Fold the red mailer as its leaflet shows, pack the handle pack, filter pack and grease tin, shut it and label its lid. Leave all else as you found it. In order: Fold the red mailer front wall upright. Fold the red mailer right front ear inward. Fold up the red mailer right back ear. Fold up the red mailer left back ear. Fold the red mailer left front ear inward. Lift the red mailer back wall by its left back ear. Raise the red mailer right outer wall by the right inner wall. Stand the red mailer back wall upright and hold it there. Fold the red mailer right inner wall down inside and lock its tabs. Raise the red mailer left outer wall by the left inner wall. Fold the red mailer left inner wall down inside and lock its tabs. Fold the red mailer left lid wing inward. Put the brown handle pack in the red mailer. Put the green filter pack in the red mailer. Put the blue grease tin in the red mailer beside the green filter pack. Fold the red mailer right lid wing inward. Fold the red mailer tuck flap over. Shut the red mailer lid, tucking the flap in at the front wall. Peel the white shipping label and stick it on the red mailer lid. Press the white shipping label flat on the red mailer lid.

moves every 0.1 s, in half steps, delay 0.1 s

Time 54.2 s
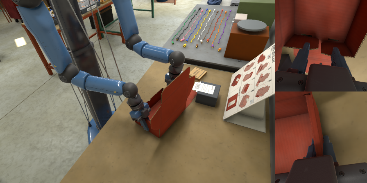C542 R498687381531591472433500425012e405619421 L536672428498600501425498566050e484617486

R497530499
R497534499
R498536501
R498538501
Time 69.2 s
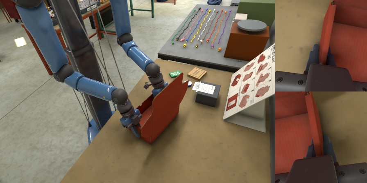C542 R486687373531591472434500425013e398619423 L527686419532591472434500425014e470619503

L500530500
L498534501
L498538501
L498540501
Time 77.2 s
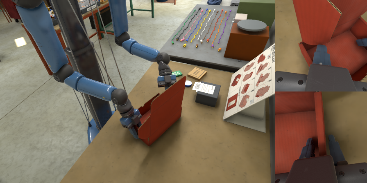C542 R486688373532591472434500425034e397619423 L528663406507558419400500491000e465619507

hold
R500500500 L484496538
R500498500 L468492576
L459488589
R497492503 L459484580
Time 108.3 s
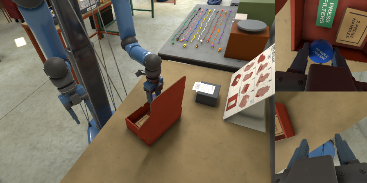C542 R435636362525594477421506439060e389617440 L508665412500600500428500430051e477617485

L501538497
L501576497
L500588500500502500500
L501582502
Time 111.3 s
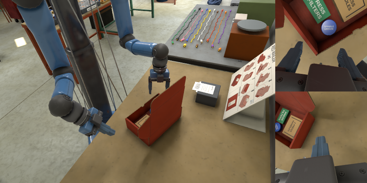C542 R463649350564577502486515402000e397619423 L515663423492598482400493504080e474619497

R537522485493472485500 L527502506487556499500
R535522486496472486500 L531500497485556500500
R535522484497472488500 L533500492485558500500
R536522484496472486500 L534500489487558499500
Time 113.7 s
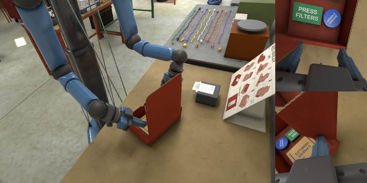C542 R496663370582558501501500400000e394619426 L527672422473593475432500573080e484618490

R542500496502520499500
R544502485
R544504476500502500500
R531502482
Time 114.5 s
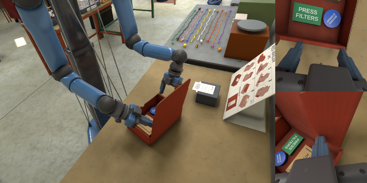C542 R502663370582557494493500400000e396619424 L527672422473593475431500572080e483618490

R424496530
R452498520
hold
hold
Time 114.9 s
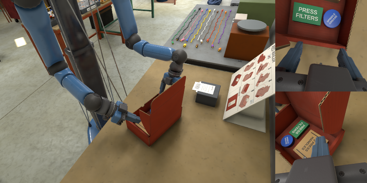C542 R489662375582557496496500400000e387618434 L527672422474593475431500572080e484618490

hold
hold
hold
R505502498
R507502497
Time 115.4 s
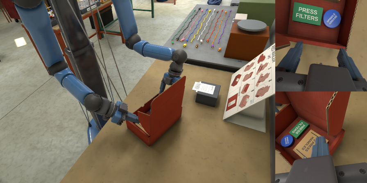C542 R489662375582557496496500400000e386618434 L527672422474593475431500572080e484618490

hold
hold
hold
R467496515
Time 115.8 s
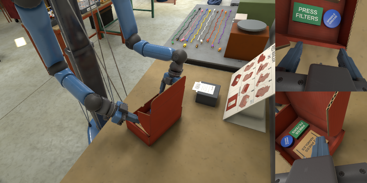C542 R489662375582557496496500400000e387618434 L527672422474593475431500572080e484618490

R436488529
R454490521
R489498505
hold
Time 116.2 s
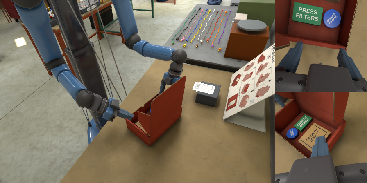C542 R480659379582557496496500400000e381616441 L527672422474593475431500572080e484618490

hold
hold
hold
R512468523490494511540
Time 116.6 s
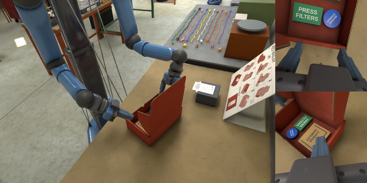C542 R480660379582557496496500400000e381616442 L527672422474593475431500572080e483618490

R523436547479488521540
R525426555475486522540
R526426554475486522540
R526424554475486522535
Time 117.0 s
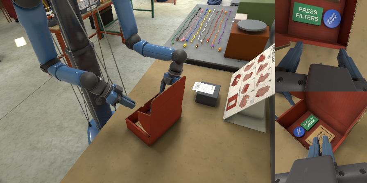C542 R483646389574567493505484401016e376615439 L527672422474593475431500572080e484618490

R527424551475484522500
R530424543473484523500
R536424532471484524500
R547428503472484526500
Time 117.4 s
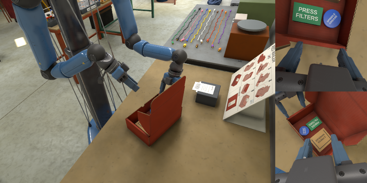C542 R489629400563576486520466408044e380618428 L527672422474593475431500572080e484618490

R559436469472484526500
R566450446472484526500
R568460437474484525500
R571470433475486522500
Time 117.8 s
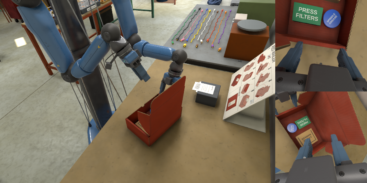C542 R500615394550583475538453421044e408619421 L527672422474593475431500572080e483618490

R575478433475486522500
R578482434473486523500
R573488439477486521500
R551512457490492516500
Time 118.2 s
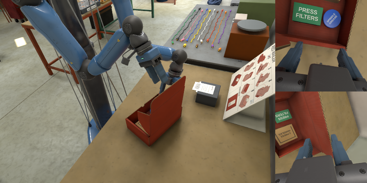C542 R516610380539584464555447436044e431612415 L527672422474593475431500572080e483618490

R527536477502498510460
R512550488509500509460
R505550496510500508460
R483532521506500504463
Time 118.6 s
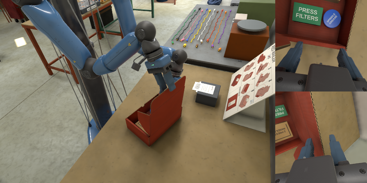C542 R521617375532588466561453436030e438609412 L527672422474593475431500572080e483618490

R460516547500500500500
R460514547486500489500
R476514529472500473500
R484518518461500463500
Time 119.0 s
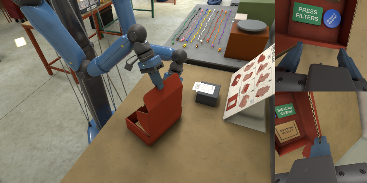C542 R513621384537585461558447439002e429613417 L527672422473593475431500572080e484618490

R490522511454500457500
R493526510451500454500
R494528507451502454500
R495528504452500458500
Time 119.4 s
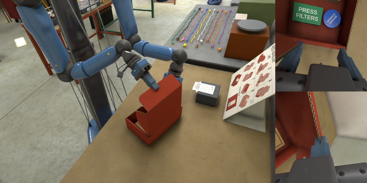C542 R509625387559550437534414463001e402619423 L527672422473593475431500572080e484618490

R499528503456500461500
R500528500459500463500
R502528499460500465500
R503530497462500464500
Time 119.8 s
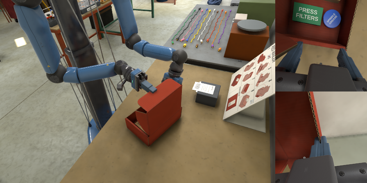C542 R508631389568507427504400495001e389619422 L527672422473593475431500573080e484618490

R506528493463500466500
R509528491463500466540
R508522494474500477540
R505510496492500493540
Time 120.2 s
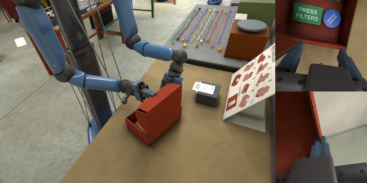C542 R508636388565467432477406524004e398619423 L527672422473593475431500573080e484618490

R505494496511502510540
R504476494527502525530
R501464497535500535500
R500458500538500536500
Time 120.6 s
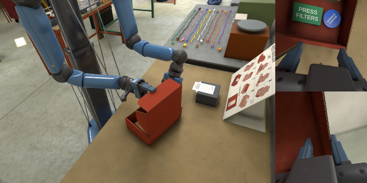C542 R508633388567482428487402514046e396619423 L527672422473593475431500573080e484618490

R500456504538500536500
R502454504538500536500
R503454503539500537500
R507452497542500540500
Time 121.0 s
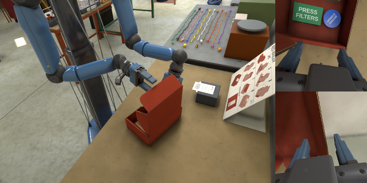C542 R507622389567521429514402485056e389619422 L527672422473593475431500573080e484618490

R515452489546500543500
R528458479547498545500
R540474467544498544500
R546494460543498542500
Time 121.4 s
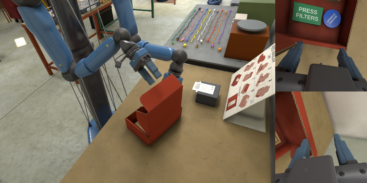C542 R510611386554562443543422455056e408619423 L527672422473593475431500573080e484618490

R547512457542500540500
R536516464534500531500
R518510481516500515500
hold
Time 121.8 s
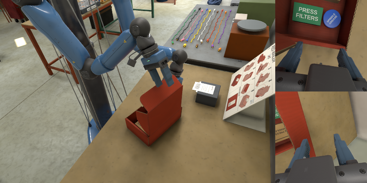C542 R518613378535586464560450438056e435610414 L527672422473593475431500573080e484618490

R504502498
hold
R502516499503502503500
R495544504507504506500
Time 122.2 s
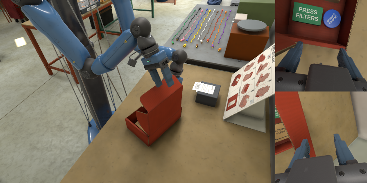C542 R518613378535587464560450438056e436610414 L527672422473593475431500573080e484618490

R491562509511504510500
R490558511513500514500
R493550510516500515500
R498552505517500514500
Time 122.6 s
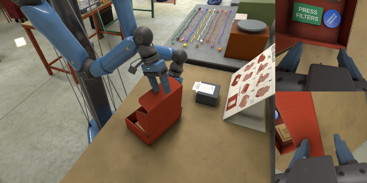C542 R515624381527592471563461433056e433611414 L527672422473593475431500573080e484618490

R501554502516500517500
R501554502516500517500
R494548507512500512500
R483542521
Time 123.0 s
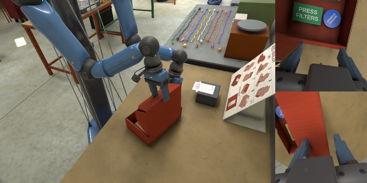C542 R514635382516597483566477429056e435610412 L527672422473593475431500573080e484618490

R473540532497500499500
R472540535492500493500
R473544532489500490500
R475550531486500489500
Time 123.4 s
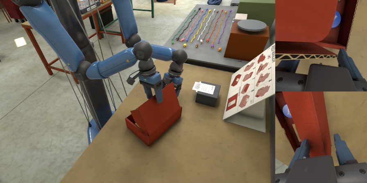C542 R507642389518597481565474429056e427614416 L527672422473593475431500573080e484618490

R477554528486500489500
R483556521486498489500
R488556517487498491500
R492550512490500493500
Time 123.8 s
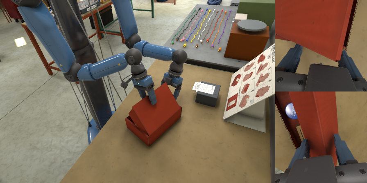C542 R501653395526592472563462432056e412618421 L527672422473593475431500573080e484618490

R496544506
R499542503
R501538502503500503500
R502534499507500506500
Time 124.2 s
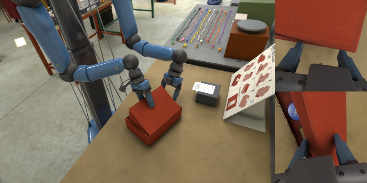C542 R499661398528591469562458434056e405619422 L527672422473593475431500572080e484618490

R504530498508500507500
R502526499509500509500
R502520499508500507537
R505514498
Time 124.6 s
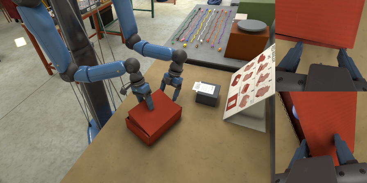C542 R498666399524593473564464432056e406619422 L527672422473593475431500572080e484618490

hold
hold
hold
hold
hold
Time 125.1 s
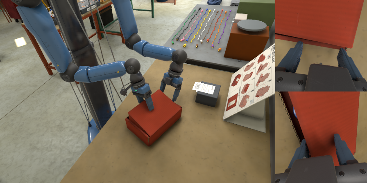C542 R498666399524594474564465432056e406619422 L527672422474593475431500572080e484618490

hold
hold
hold
hold
